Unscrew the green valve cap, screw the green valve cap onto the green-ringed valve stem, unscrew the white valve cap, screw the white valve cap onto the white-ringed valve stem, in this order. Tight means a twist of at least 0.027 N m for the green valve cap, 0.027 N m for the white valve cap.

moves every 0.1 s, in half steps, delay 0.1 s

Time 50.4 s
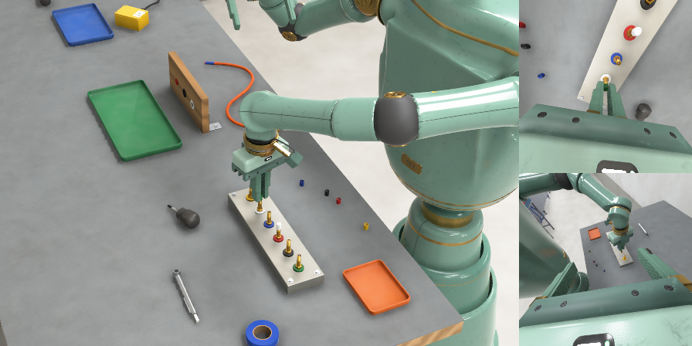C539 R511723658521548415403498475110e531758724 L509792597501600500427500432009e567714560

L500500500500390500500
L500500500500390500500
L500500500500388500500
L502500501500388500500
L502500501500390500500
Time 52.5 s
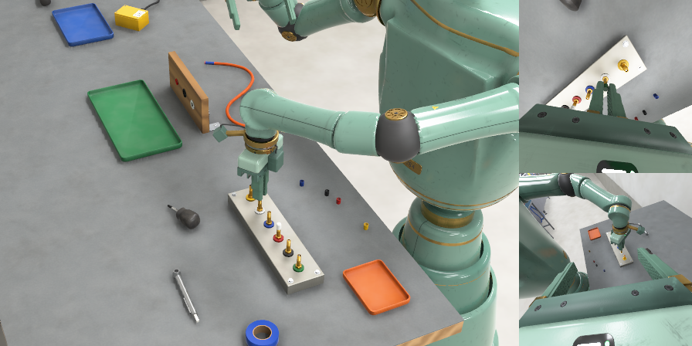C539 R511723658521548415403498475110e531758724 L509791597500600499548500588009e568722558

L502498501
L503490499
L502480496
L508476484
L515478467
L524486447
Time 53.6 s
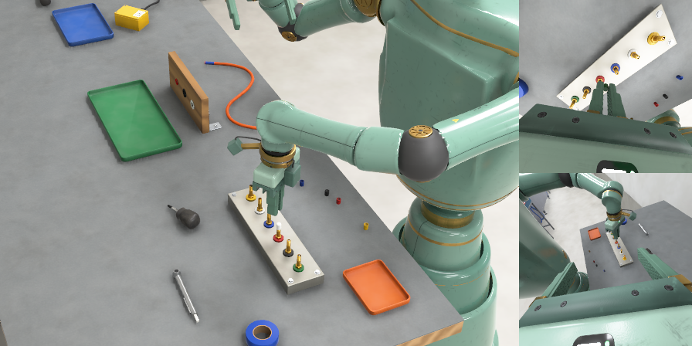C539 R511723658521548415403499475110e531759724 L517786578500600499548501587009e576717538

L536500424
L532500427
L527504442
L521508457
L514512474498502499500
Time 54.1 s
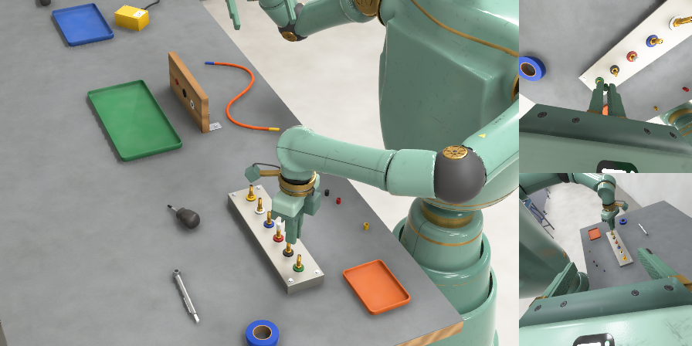C539 R511723657521548415403498475110e531759724 L526786559500600500548500587009e587716523

L508512486
L502508496
L500504500
L500502500
hold
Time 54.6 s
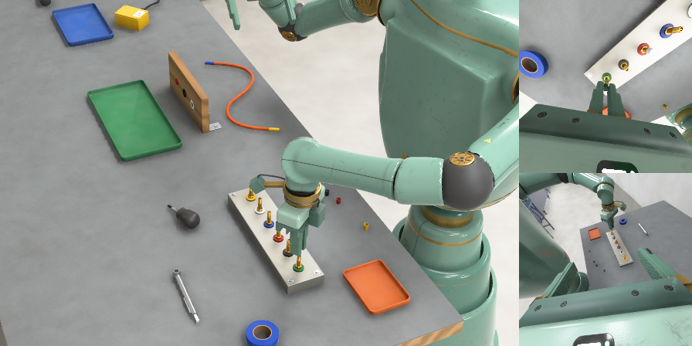C539 R511723658521548415403499475110e531759724 L527789555500600499549501587009e589717521

hold
hold
hold
L504504502502492501500
L507510504503486499500
L506510501
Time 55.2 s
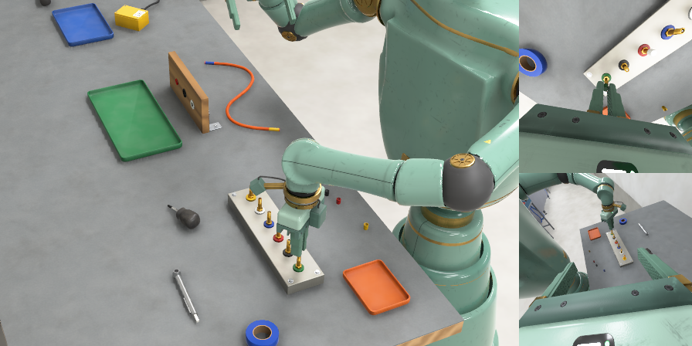C539 R511723658521548415403498475110e531758724 L528790555500600500546500589009e589718521

L502506501
L500506500
L502506501
L502504501
L500504500500506500500
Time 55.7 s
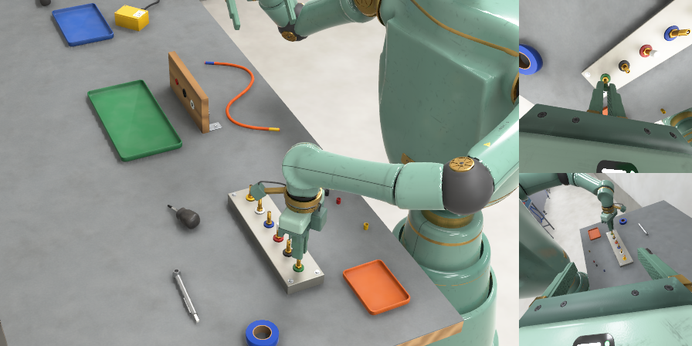C539 R511723658521548415403498475110e531759724 L528792555501600500544500590009e590720521

L500502500499544502500
L500502500499584502500
L500502500500602500500
L500502500500606500500
L500502500500608500500
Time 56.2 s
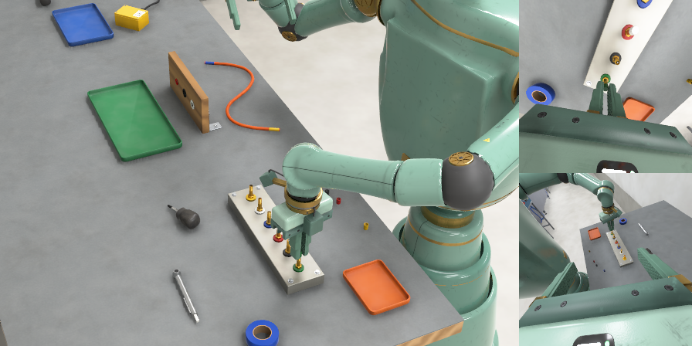C539 R511723658521548415403498475110e531759724 L528792555500600500587500549009e589717521

L500502500500608500500
L500502500499606502500
L500502500499606502500
L500502500499606502500
L500502500499606502500
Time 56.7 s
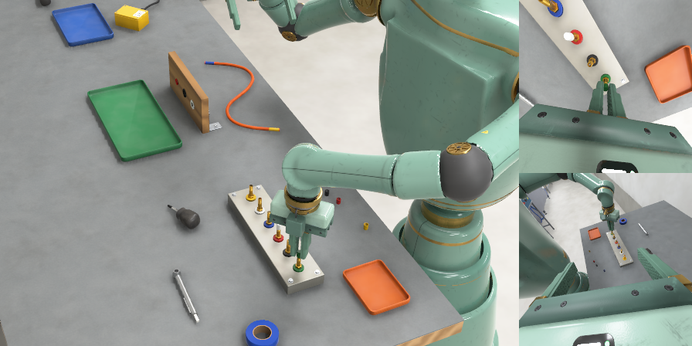C539 R511723658521548415403498475110e531759724 L528792555500600501588500453009e588713522

L502502501499608502500
L502502501498608499500
L502504501498606499500
L502504501500606500500
L502504501500606500500
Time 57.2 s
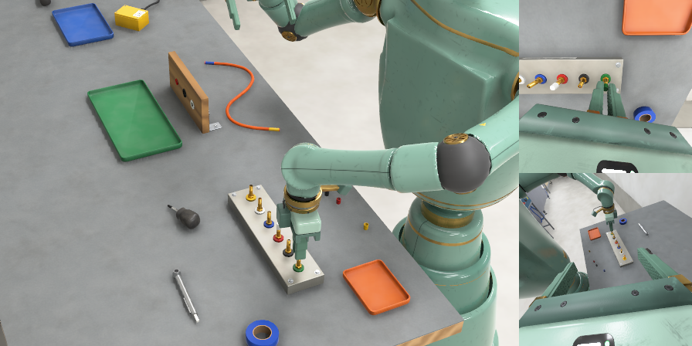C539 R511723658521548415403498475110e531759724 L528792555500600500508500400009e587710523

L502504501500606500500
L502504501500608500500
L502504501500606500500
L502504501500606500500
L503504499500608500500
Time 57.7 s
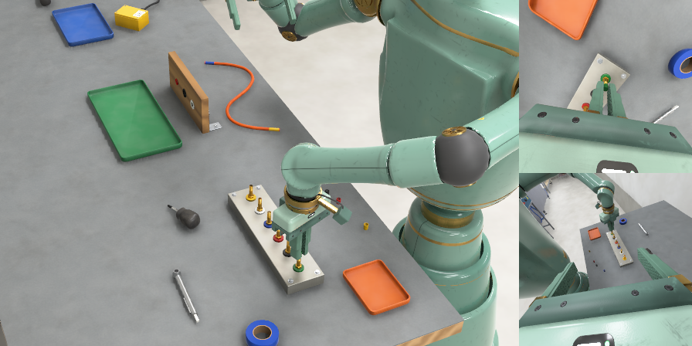C539 R511723658521548415403498475110e531759724 L528792555500600500421500439009e586707524

L503504499500608500500
L503504499500606500500
L503504499500606500500
L501504498500606500500
L501504498498606499500
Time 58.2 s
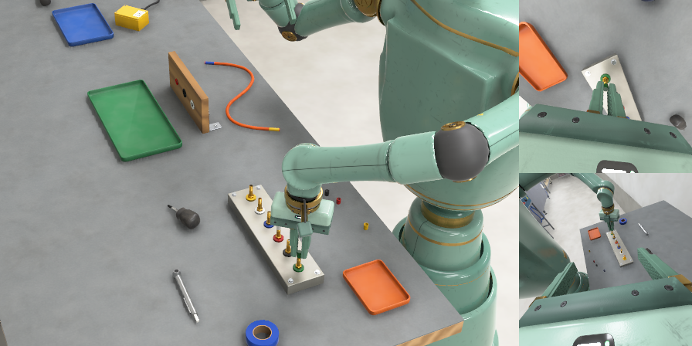C539 R511723658521548415403498475110e531759724 L528792555500600500406500534009e586705525

L501504498498606499500
L501504498500608500500
L501504498500602500500
L501504498500576500500
L501504498500546500500
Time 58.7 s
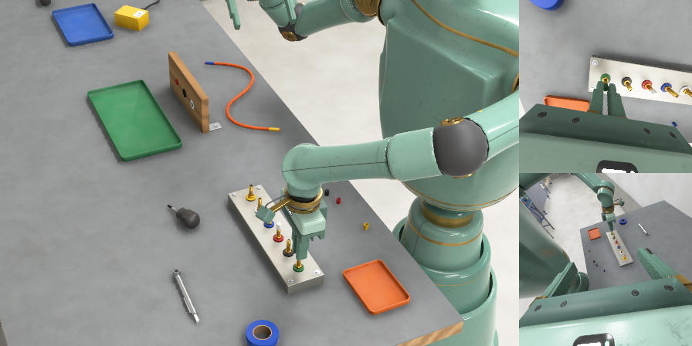C539 R511723658521548415403498475110e531759724 L528792555501600500473500596009e585704526

L501504498500522500500
hold
hold
L501504498498498499510
hold
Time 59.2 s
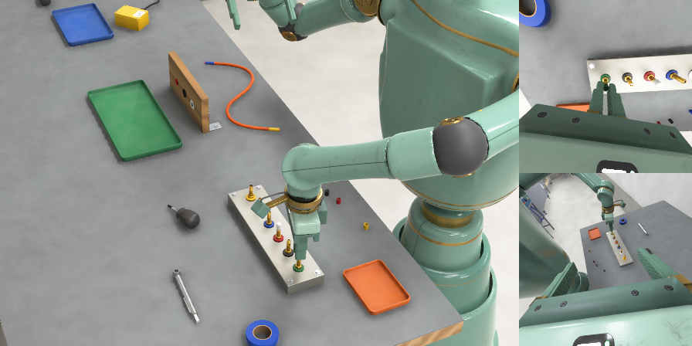C539 R511723658521548415403498475110e531758724 L528792555501600500487500599009e585703526

hold
hold
L501498503499492502500
L501498503500454500500
L500498500500414500500
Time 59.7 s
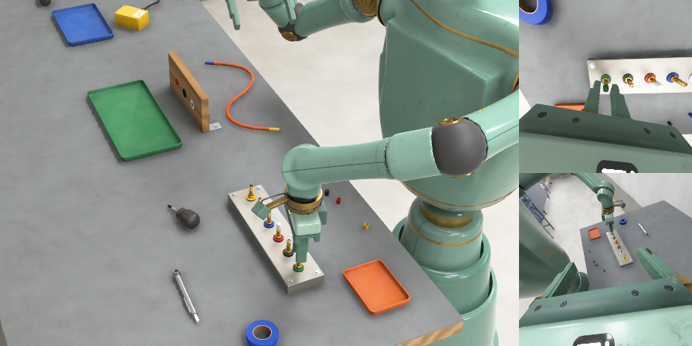C539 R511723658521548415403498475110e530758724 L528792555501600500480501598019e585704526

L500498500500394500500
L502498501502390501500
L502500501502390501500
L500500500500390500500
L500498500500390500500
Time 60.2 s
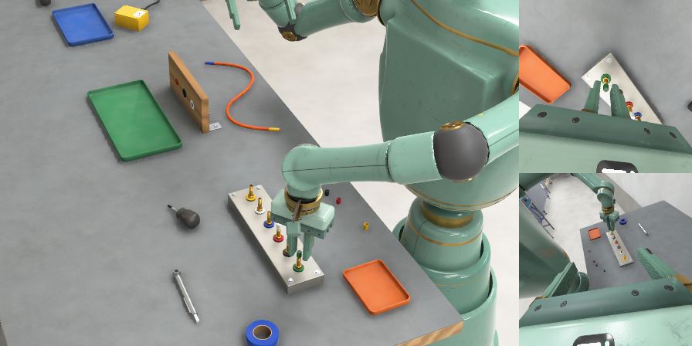C539 R511723658521548415403498475110e531758724 L528792555501600500407500537019e586705525

L500498500500390500500
L502500501500390500500
L500500500500388500500
L500498500500390500500
L500498500500390500500
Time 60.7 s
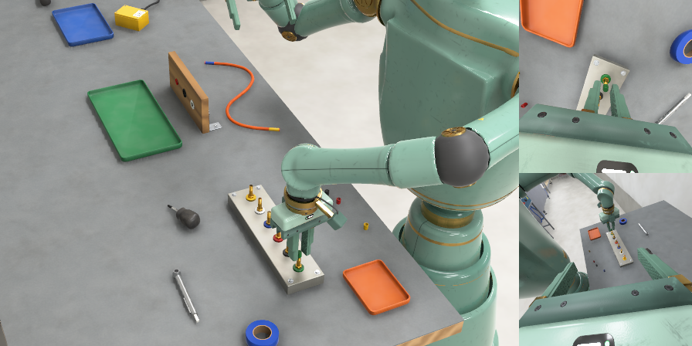C539 R511723658521548415403498475110e531758724 L528792555501600500421501438019e586707524

L502500501500390500500
L502500501500390500500e504504497
L501500498500390500500
L500498500500390500500
L502498501500390500500
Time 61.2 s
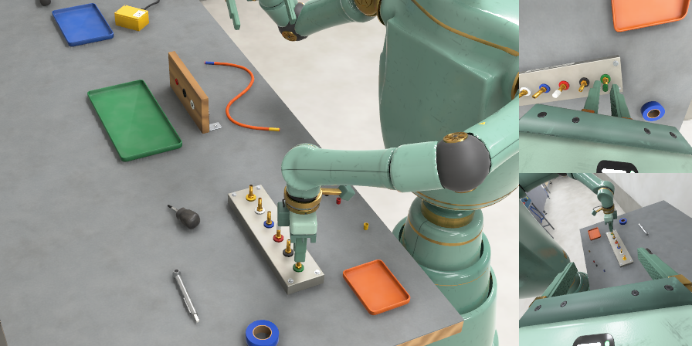C539 R511723658521548415403498475110e531758724 L528792555501600500513500401019e587709524

L502498501500390500500
L500500500500390500500
L500500500500390500500
L500500500500390500500
L503498499500390500500
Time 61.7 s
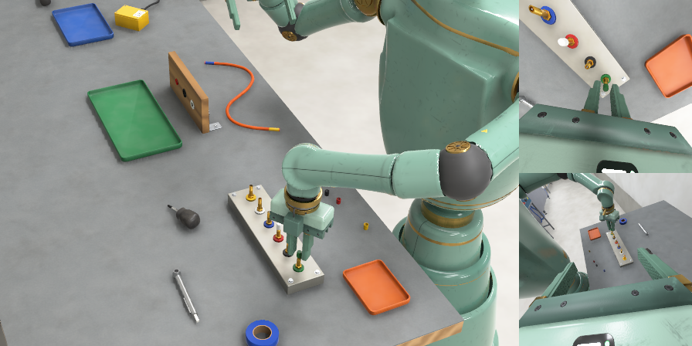C539 R511723658521548415403499475110e531758724 L528792555500600500592500460019e588713522

L501498498500390500500
L502500501500390500500
L502500501500390500500
L502498501500394500500
L500498500501422498500
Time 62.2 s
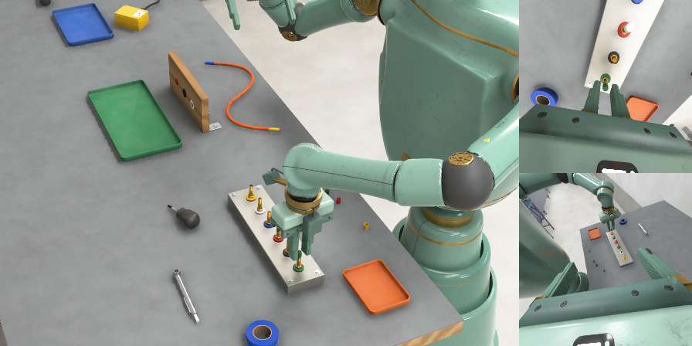C539 R511723658521548415403498475110e531758724 L528792555500600500581500558019e589717521

L500500500500454500500
L500500500500480500500
hold
hold
L502500501
L502500501500500500489
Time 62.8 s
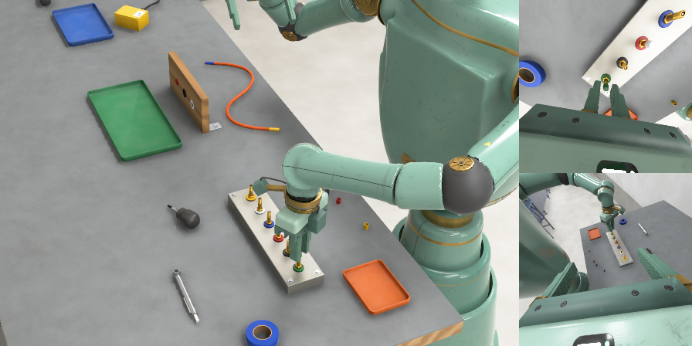C539 R511723658521548415403498475110e531758724 L528792555501600500560500580019e590719521

hold
hold
hold
L500498500500508500497
L500498500500546500500
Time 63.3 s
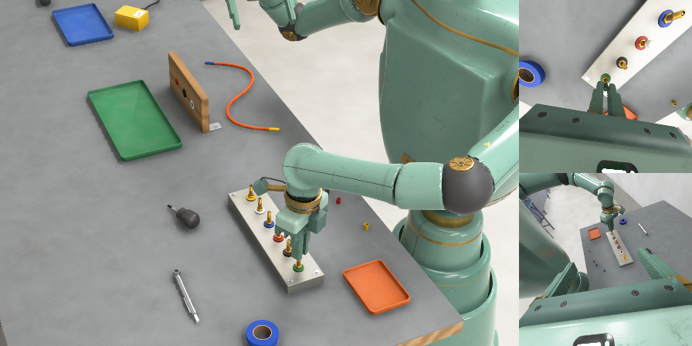C539 R511723658521548415403498475110e531758724 L528792555501600500560500580009e590719521

L500498500499588502500
L500498500499608502500
L500498500500612500500
L502498501500610500500
L502498501500610500500
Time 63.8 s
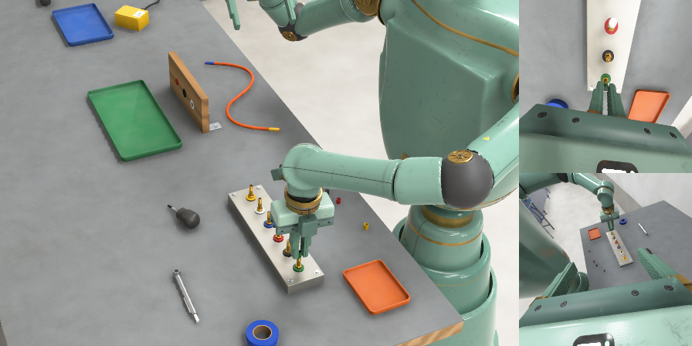C539 R511723658521548415403498475110e531758724 L528792555500600500598500517009e589716522

L502498501500612500500
L502498501499612502500
L502498501499610502500
L502498501500610500500
L502498501500612500500
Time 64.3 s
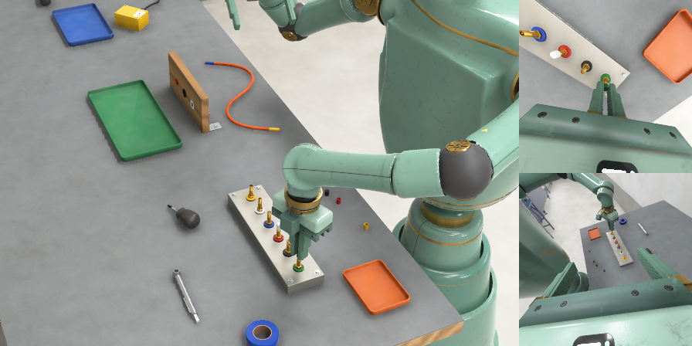C539 R511723658521548415403499475110e531758724 L528792555500600500565500424009e588712522

L502498501500612500500
L502498501500612500500
L502498501499610502500
L502498501499610502500
L502498501500612500500
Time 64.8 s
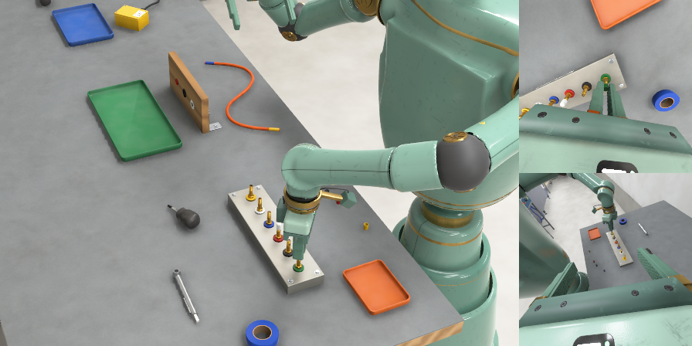C539 R511723658521548415403499475110e531758724 L528792555500600500467501406009e587709524

L502498501500610500500
L502498501500610500500
L502498501500612500500
L500498500500612500500
L500498500499610502500
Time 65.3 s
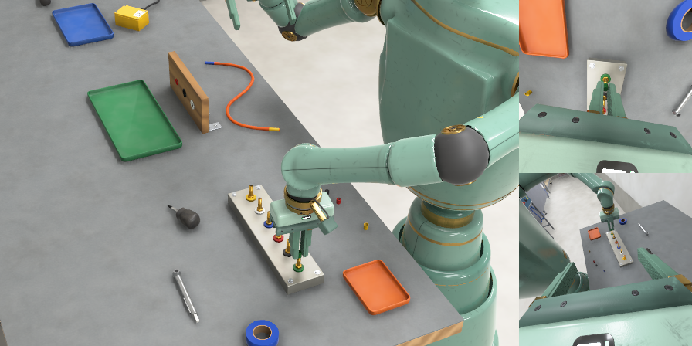C539 R511723658521548415403499475110e531758724 L528792555501600500402501482009e586706525

L500498500499610502500
L500496500500612500500
L500496500500612500500
L500496500499610502500
L500496500499606502500
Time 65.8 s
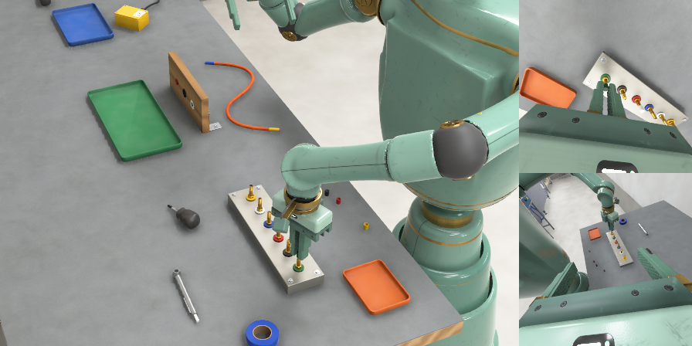C539 R511723657521548415403499475110e531758724 L528792555501600500435500576009e585704526

L500496500500578500500
L500496500500546500500
L499496502499522502500
hold
hold
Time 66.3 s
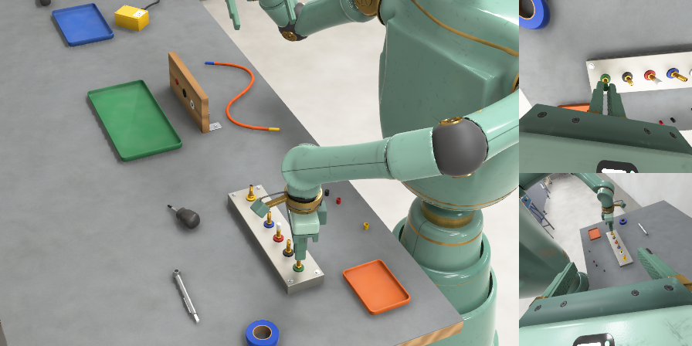C539 R511723657521548415403498475110e531758724 L528792555500600500491500600009e585703526

hold
L500496500500500500510
hold
hold
L502500501500498500500
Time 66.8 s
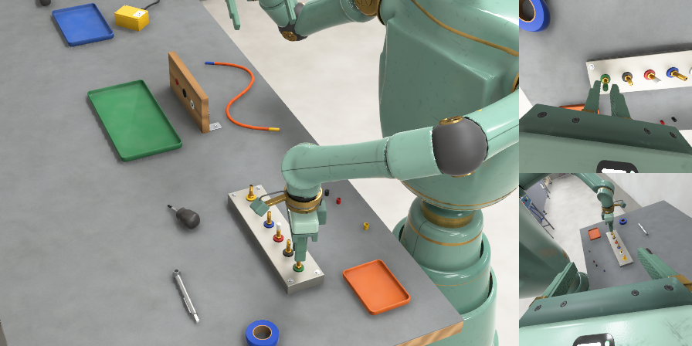C539 R511723658521548415403498475110e531758724 L528792555500600500492500600019e585703526

L502500501500474500500
L502500501500430500500
L502500501500400500500
L500500500500390500500
L500500500500388500500
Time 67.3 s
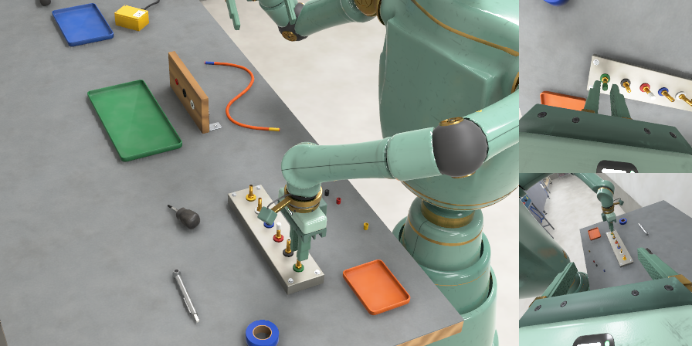C539 R511723658521548415403499475110e531758724 L528792555500600500450501586019e585704526

L503500499500388500500
L503498499502390501500
L500498500502390501500e501500498
L500498500500388500500
L500498500500388500500
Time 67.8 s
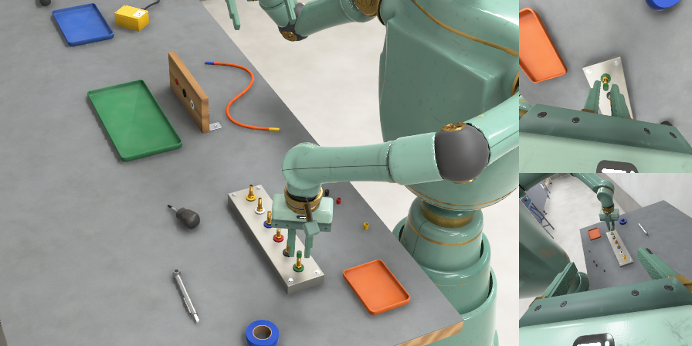C539 R511723657521548415403498475110e531758724 L528792555500600500400500500019e586705525

L500498500500390500500
L502500501500390500500
L502500501500388500500
L500500500500390500500
L500500500500390500500
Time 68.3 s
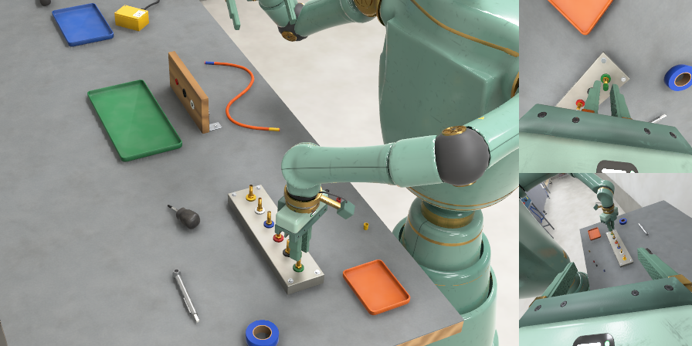C539 R511723658521548415403498475110e531758724 L528792555501600500450500413019e586707524

L500498500500388500500
L502498501500388500500
L500500500500390500500
L500500500500390500500
L500500500500390500500
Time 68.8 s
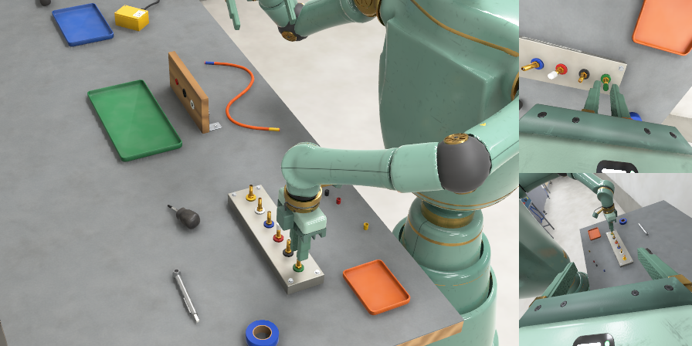C539 R511723658521548415403498475110e531758724 L528792555501600500550500413019e587710523

L502498501500388500500
L502498501500388500500
L500498500500390500500
L500500500500390500500
L501500498500388500500
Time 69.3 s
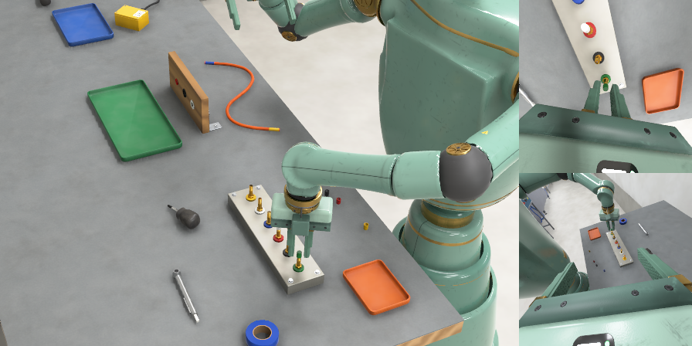C539 R511723658521548415403498475110e531758724 L528791555500600500600500499019e588714522

L502500501500388500500
L500498500500408500500
L500500500500440500500
L500500500500468500500
hold
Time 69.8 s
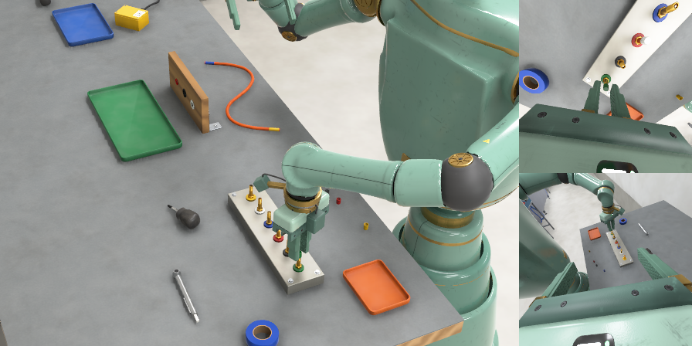C539 R511723658521548415403498475110e531758724 L528792555500600500564500576019e589718522

L502498501500498500500
hold
hold
L503502499
L503502499500500500489
L502502501
